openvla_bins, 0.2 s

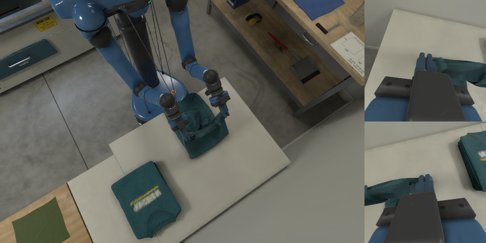R 23 85 1050, 42 83 36, -85 50 -16, 3. L 237 -39 1089, 42 84 35, -85 50 -16, 6. Base. Camera 1243, 0 -30 -95

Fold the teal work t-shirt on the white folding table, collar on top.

128 128 128 128 128 128 0 128 128 128 128 128 128 4 84 129 128
